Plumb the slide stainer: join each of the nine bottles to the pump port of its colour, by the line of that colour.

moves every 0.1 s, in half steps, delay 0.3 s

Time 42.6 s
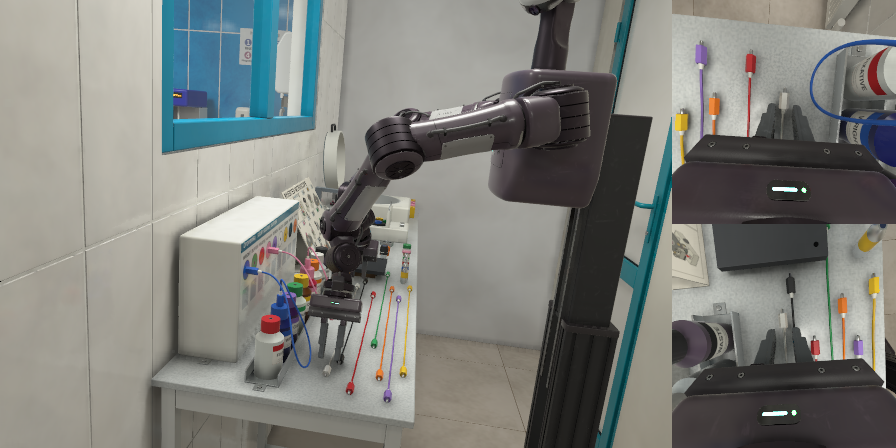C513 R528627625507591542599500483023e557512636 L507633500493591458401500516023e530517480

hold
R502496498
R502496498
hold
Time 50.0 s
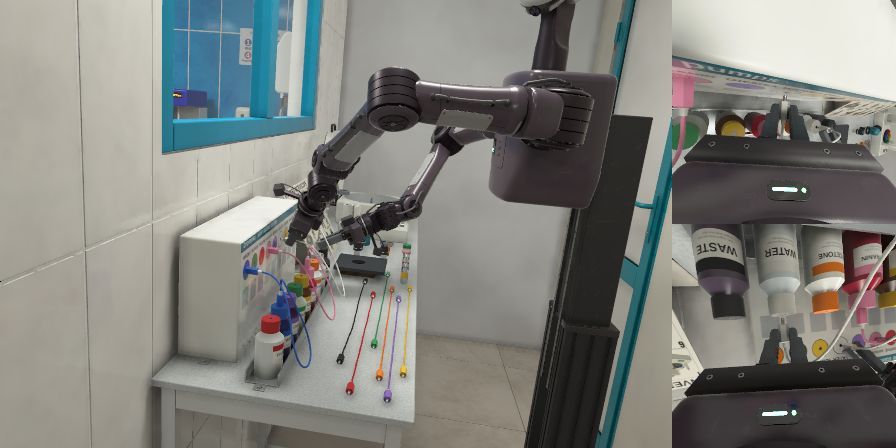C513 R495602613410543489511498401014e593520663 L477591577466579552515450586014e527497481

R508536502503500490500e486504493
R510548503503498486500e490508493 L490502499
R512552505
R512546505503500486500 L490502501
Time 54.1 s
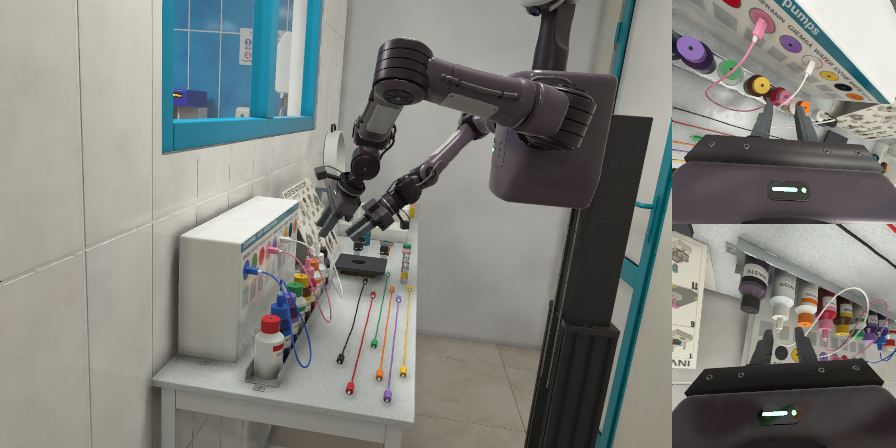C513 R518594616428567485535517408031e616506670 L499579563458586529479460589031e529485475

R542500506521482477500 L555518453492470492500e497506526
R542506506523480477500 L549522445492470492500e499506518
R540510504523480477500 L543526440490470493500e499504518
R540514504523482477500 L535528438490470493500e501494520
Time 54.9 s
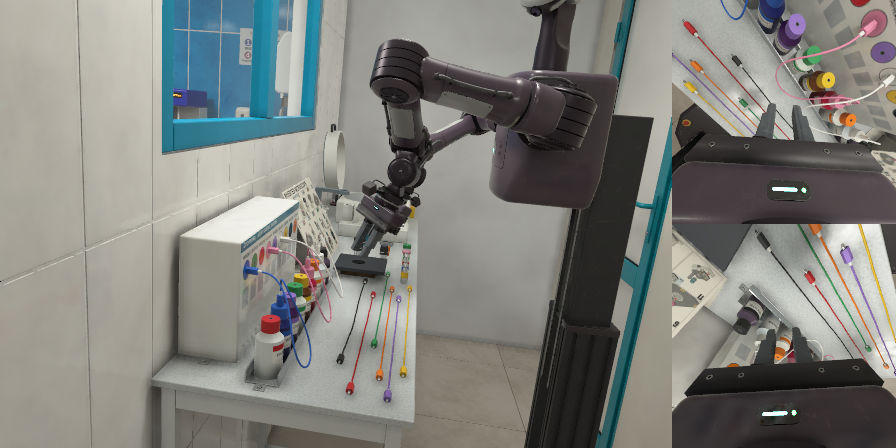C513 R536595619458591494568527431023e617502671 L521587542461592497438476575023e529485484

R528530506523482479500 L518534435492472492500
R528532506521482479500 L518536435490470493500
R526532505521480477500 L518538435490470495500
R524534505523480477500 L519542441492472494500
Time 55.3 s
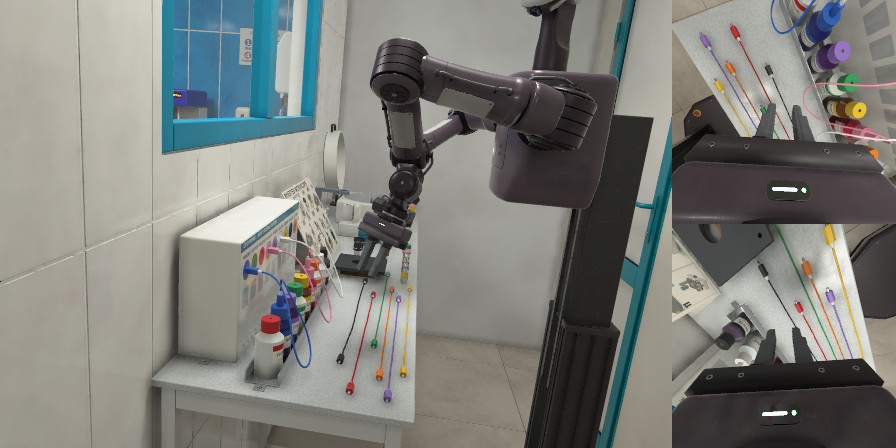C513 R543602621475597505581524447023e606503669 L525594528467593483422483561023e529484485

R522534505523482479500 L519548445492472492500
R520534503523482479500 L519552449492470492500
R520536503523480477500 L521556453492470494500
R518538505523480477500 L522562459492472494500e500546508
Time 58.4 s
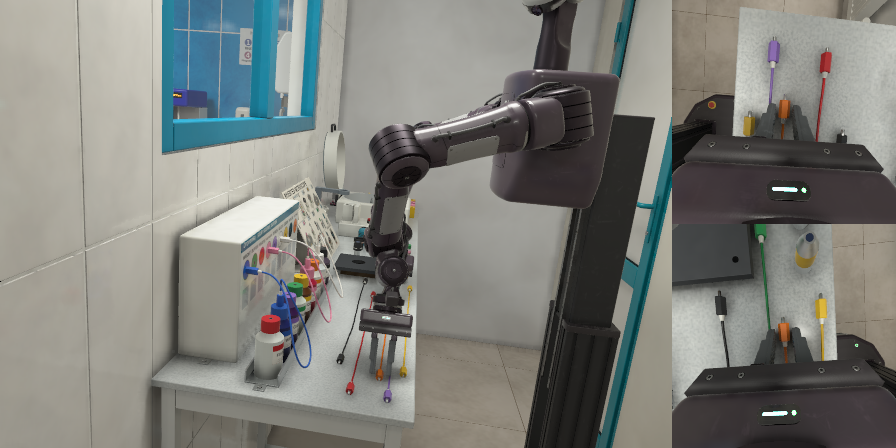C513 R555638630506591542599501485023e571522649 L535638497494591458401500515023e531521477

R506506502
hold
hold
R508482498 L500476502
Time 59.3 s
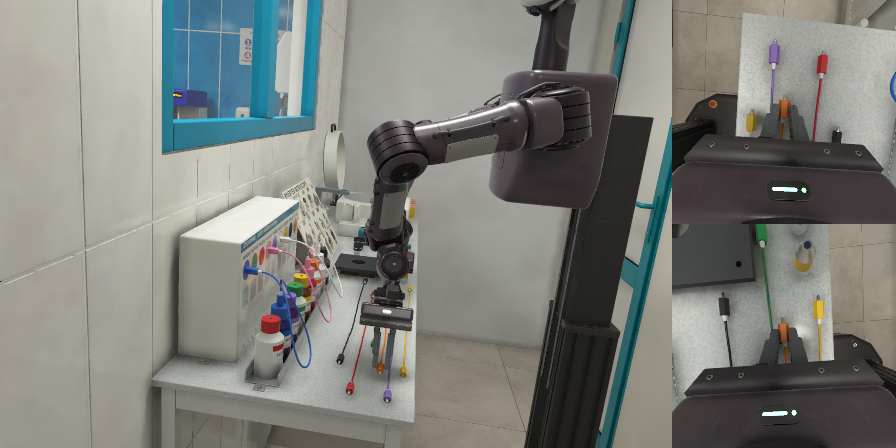C513 R555634630506591541599500485014e572520650 L535633498493591459401499515014e530518475

R463442484496466506500e505460510 L465428556533484510500
R463442490496466504500 L470430566533484510500
R466442494496468504500 L476434571531484512500
R468440498496468506500 L478436571531484512500
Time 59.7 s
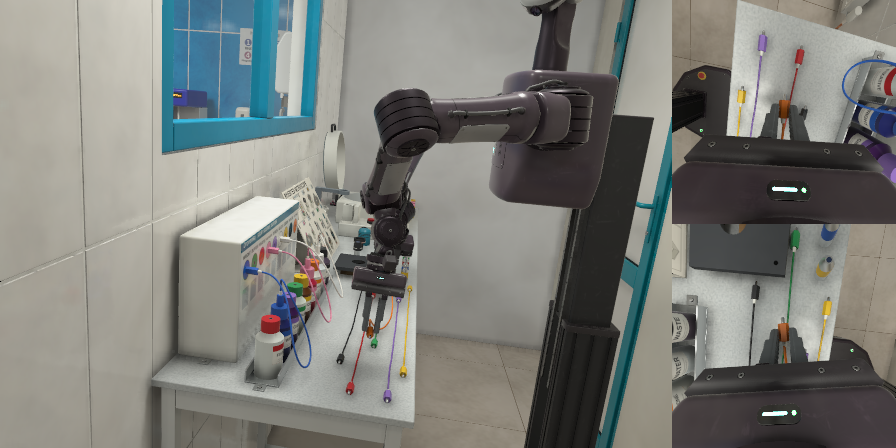C513 R549620625494592540600503507014e572512653 L527615505490597479401490503014e531504461

R468438500496466506500 L478436571533484512500
R468438500496466506500 L478438573533484510500
R466440500496468504500 L476444575533484510500
R464442500496468504500 L474450580533484510500e500498502
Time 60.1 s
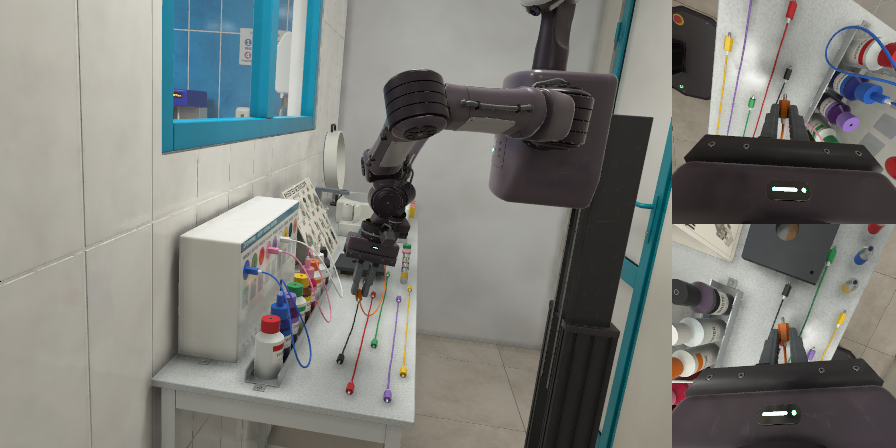C513 R540608623481592534595508532014e577503658 L521601520482598500402482488014e533498454

R460444498496466506500e537474516 L475458584533484512500e494502508
R456446494496466506500e531478512 L473464588533484512500e491508519
R452450493496468506500 L473474590533484512500
R447458489496468506500 L473482592533484512500
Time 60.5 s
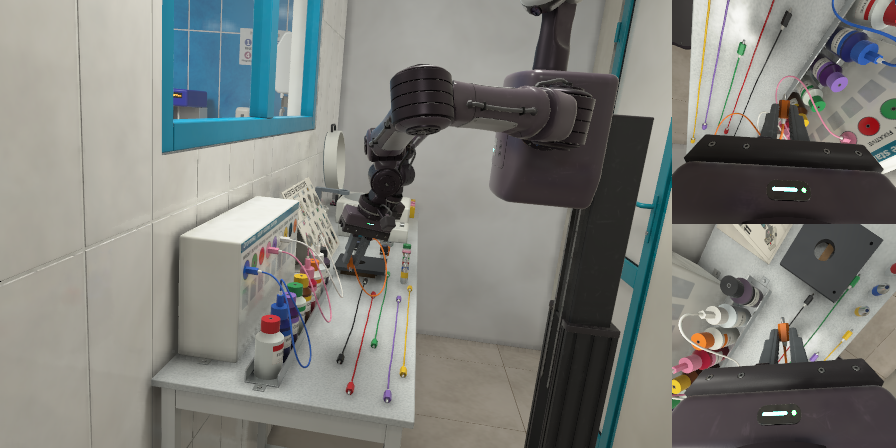C513 R533594624471592525583512554014e587497664 L515588537473594521406480471014e534497452

R443470485498466504500 L473492592533484510500
R437478482496466504500 L471496592533484510500e486534539
R435486478496466506500 L473500590533484512500e488534545
R437494478496466506500 L473500590533484512500e493542548
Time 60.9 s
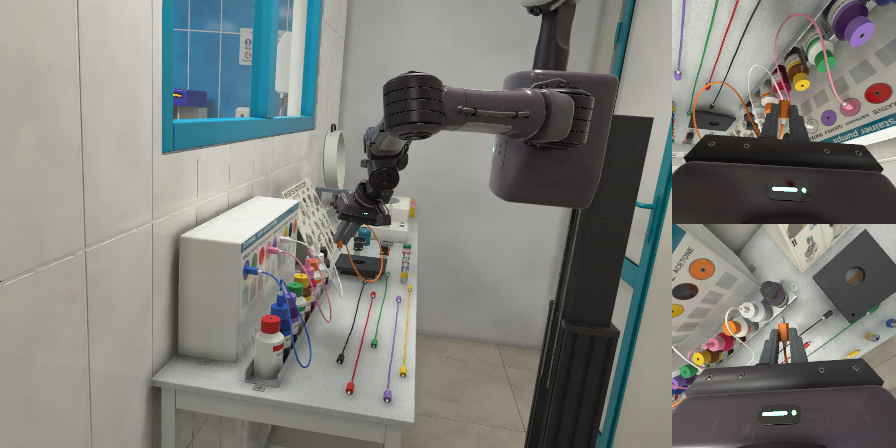C513 R522584622462591514567517573014e593493666 L508582557461584539413481455014e532500458

R439504479496468506500 L473504592533484512500e495548556
R437510484496468506500 L473512588533484512500e497546562
R439520489496466506500 L472538572533484512500e502548566
R442528495496468506500 L471560552531486512500
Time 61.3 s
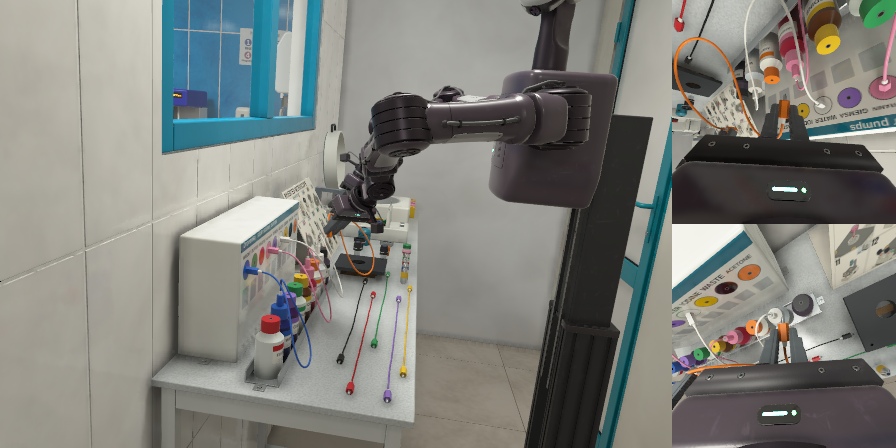C513 R507581618457590501545521587014e590493665 L502582578450569552421487440014e530508468

R450532501498478504500 L477566525523490511500
R462528502498488502500 L486556505514494507500
R482516499500494502500 L496532496
L502510496
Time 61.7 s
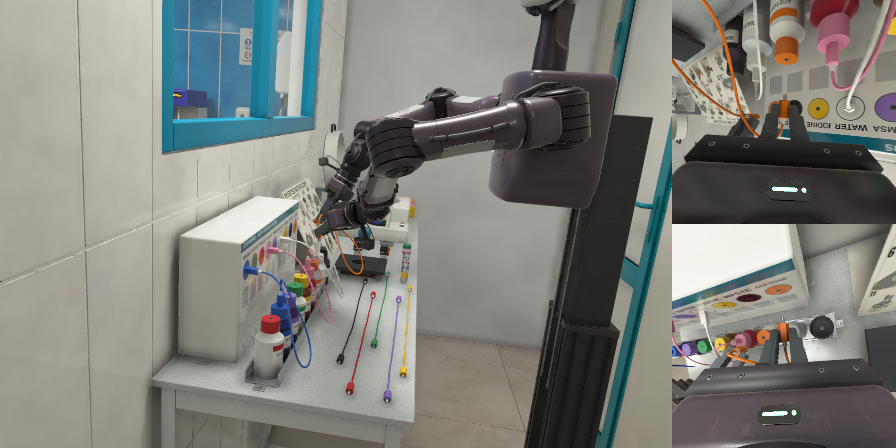C513 R493586616455588487521525594014e584495662 L495590595438551559430497429014e530519482

hold
L504500498
hold
hold
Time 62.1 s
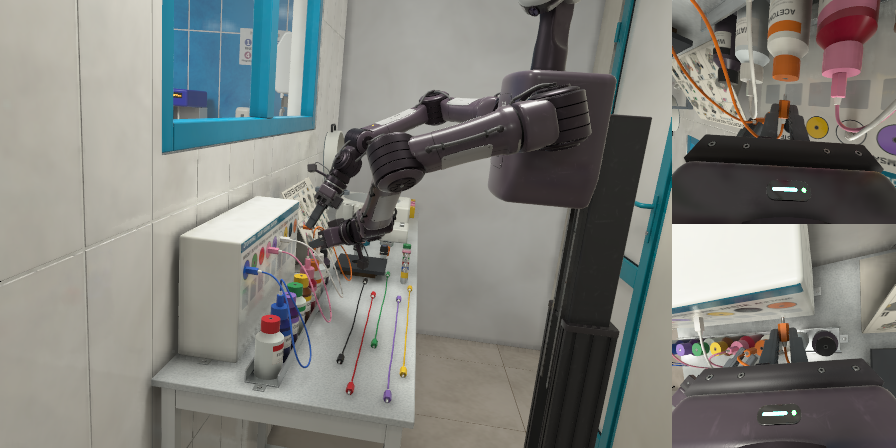C513 R488590617454588484515525596014e580497660 L492597596435545561432499427014e532524486

L500500496
hold
hold
hold
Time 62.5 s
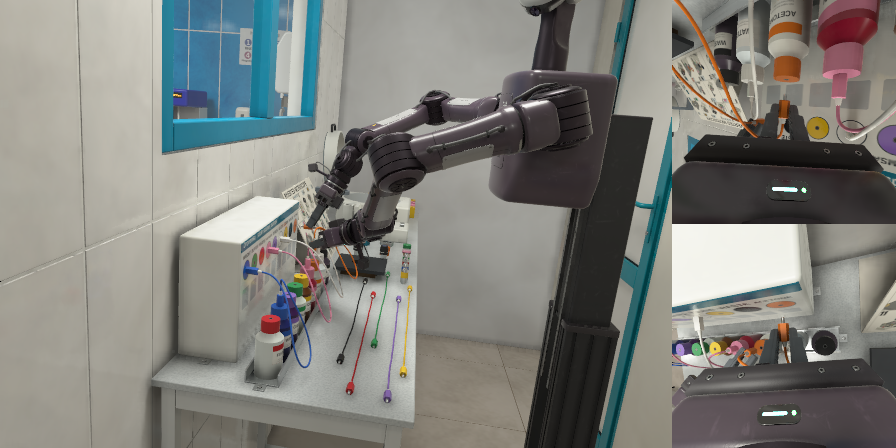C513 R488590617454588484515526595014e580497660 L493598596435545561432499427014e532525486

hold
hold
hold
hold
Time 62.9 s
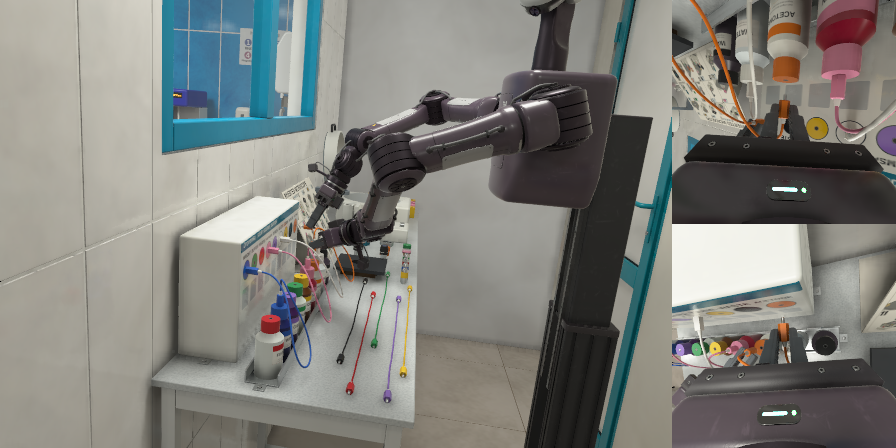C513 R488590617454588484515525595014e580497660 L493598596435545561432499427014e532525486

hold
hold
R494496498 L502510498502500502500
R486496501500498500500 L504520498504500504500e505510516
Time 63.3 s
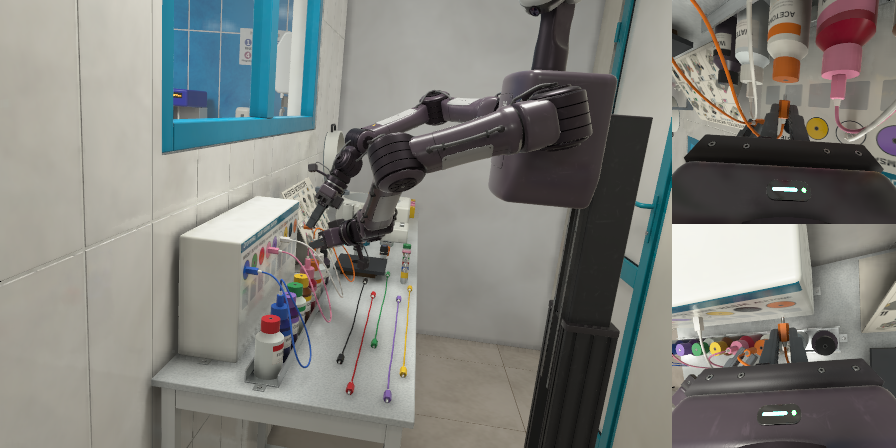C513 R488590617454588484515525595014e580497660 L492598596435545561432499427014e532525486

R484498501 L504520498
R486498499 L502514498
R488498499 L502514498
R490496501 L502514496500500498500
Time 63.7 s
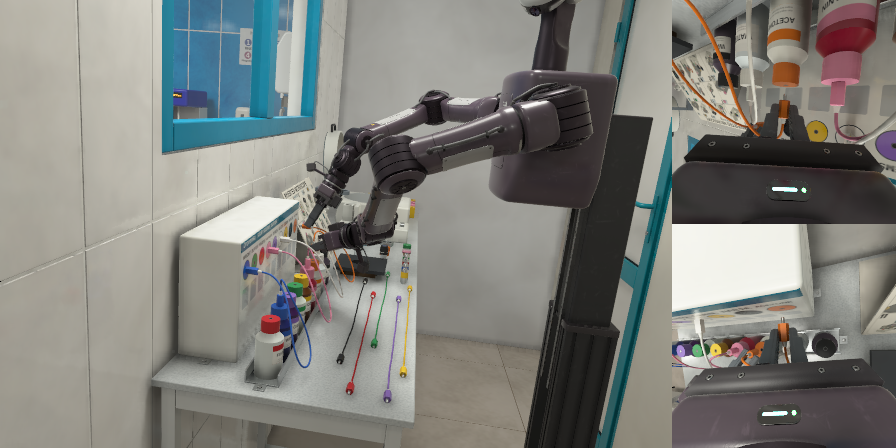C513 R486590617455588484515525596014e579497659 L493600595434543561432499427014e532526487

R492496500500502502500 L502520494496500496500
R492498500 L502532492494500496500
R492500502 L501542488492500494500
R490500503 L501552488490500493500e507514510
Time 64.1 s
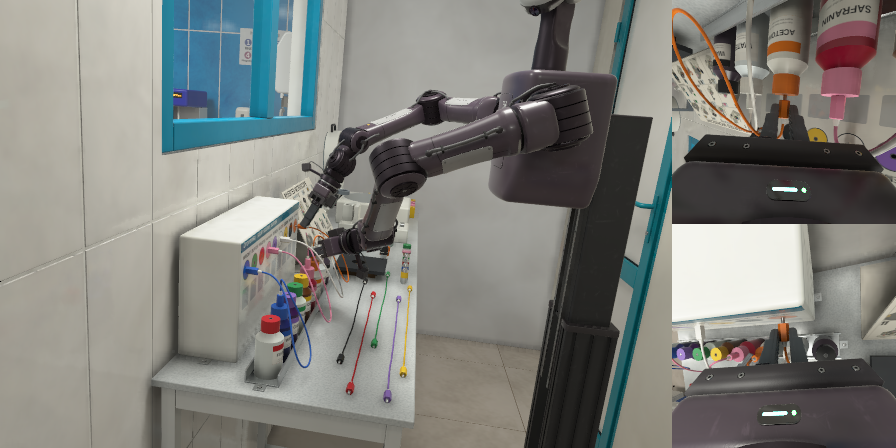C513 R483590617455588483514526596014e577497658 L493603596434543562432500427014e533527488

Re492498494 L503550488
L503546486488500493500
hold
R490500503 L501544488
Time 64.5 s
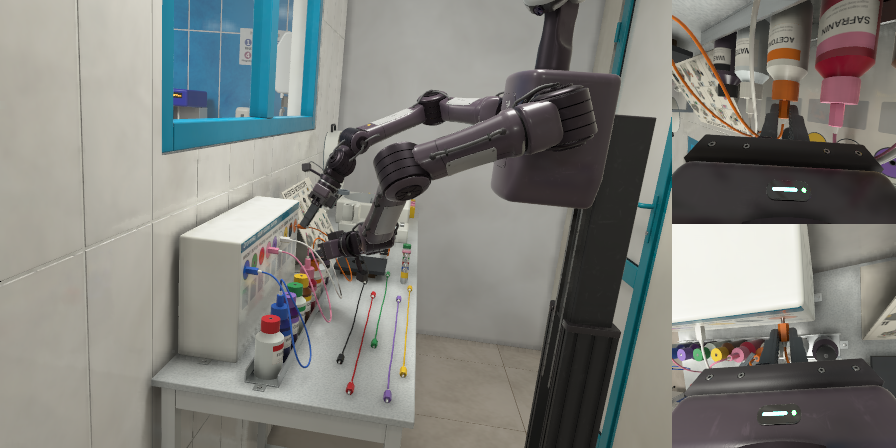C513 R483590617455588483515526596014e576497657 L493605596434543562432500427014e534529490

R480496505500502504500 L499532490490500495500
R468492506500502506500 L496520494494500496500
R458488506500504508500 L492512496496500496500
R448486509503504510500 L488506499498500498500
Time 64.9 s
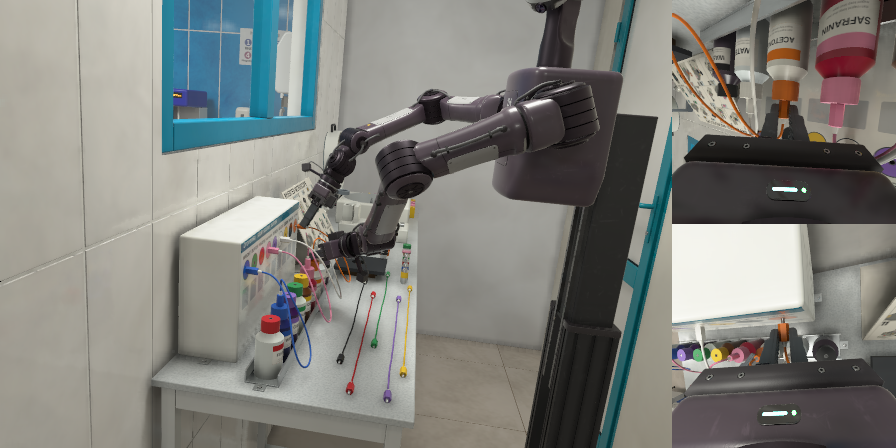C513 R483590617454587483515526595014e575497657 L493605596434543562432500427014e534528490

R450486509503504512500
R454486509
hold
R456486508 L490506499
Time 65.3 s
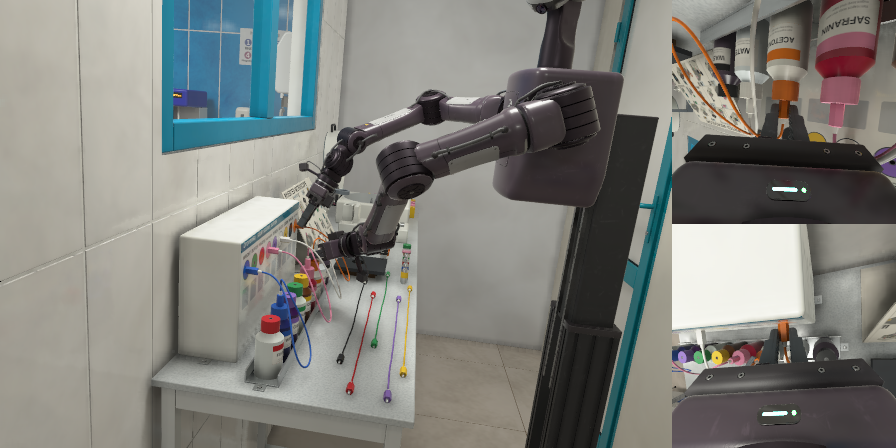C513 R481590618455588483515526595014e574497655 L493605596434543562432500427014e534529490

R472490506501504510500 L494504498
R486492503500502506500 L498500498
R498494500500500504500 L502496498500500500500
R506496498500500502500 L502494496500500502500
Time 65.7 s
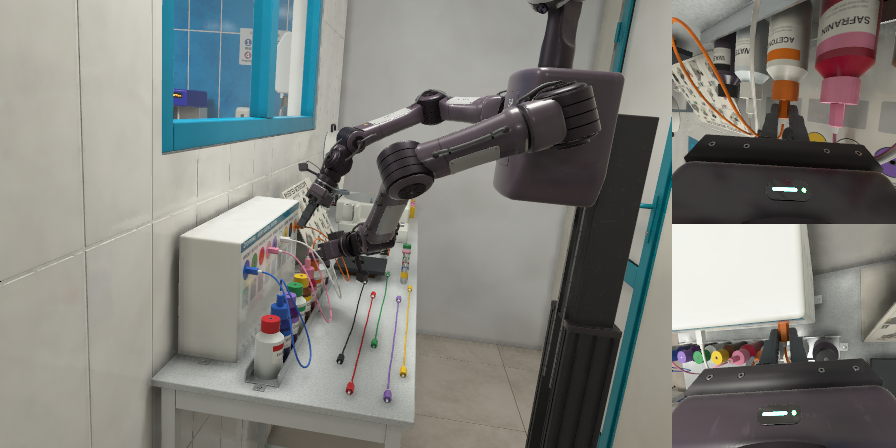C513 R481590618455588483515526596014e573497655 L493605596434543562432500427014e534529490

R508496498 L502492496
hold
hold
R506498498502500500517 L502492496500498502517
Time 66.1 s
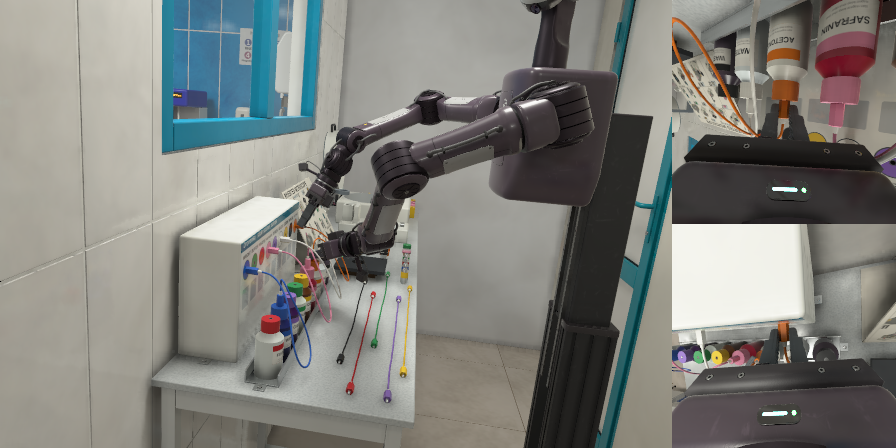C513 R481590618455588483515526595014e575497657 L493605596434543562432500427014e534528489

hold
hold
hold
R506496498
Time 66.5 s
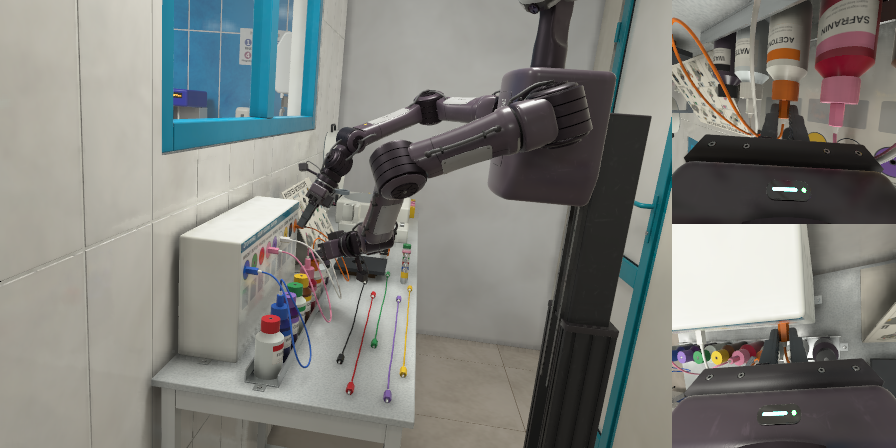C513 R481590618455588483515526596014e576497657 L493605596434543561432500427014e534528489

hold
R506490500 L509496489
R514474501 L528482472
R526458505500508500500 L546470455496504498500
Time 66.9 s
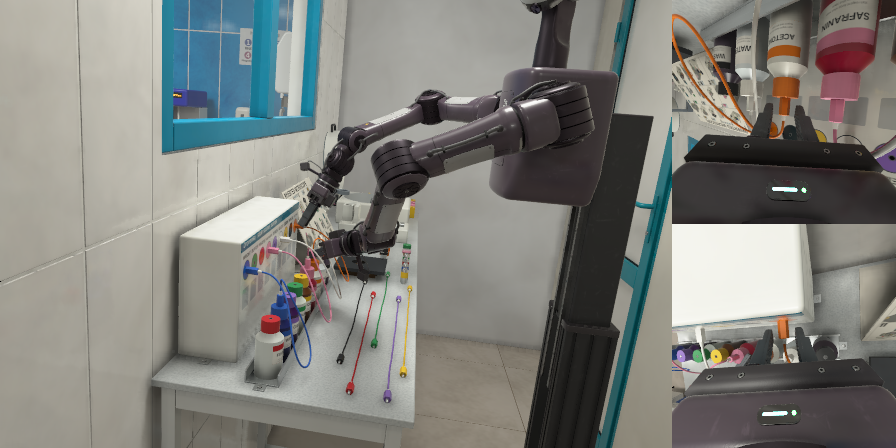C513 R482590618455588484515525596031e576497657 L493604596433543561432499427031e534528489

R538448506502518498500 L557464447486508495500e485458445
R546452505504526496500 L557464447478512493500e487452443
R550464503504528496500 L553466451471514492500e493456444
R554480503504530496500 L547472451467516490500e499466448
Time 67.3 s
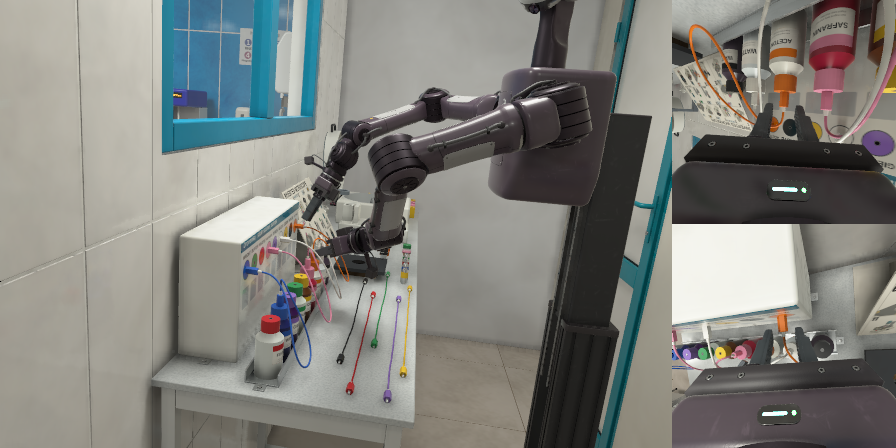C513 R487582619455588487521525595031e581494660 L501599587436547561430497429031e531522480

R556490501504530496500 L543476449467516488500e501470454
R558496499504530496500 L539482444467516488500e502472462
R560498499504530496500 L537488438467516488500e502474472
R562498497502528494492 L532494432467514488492e501472482
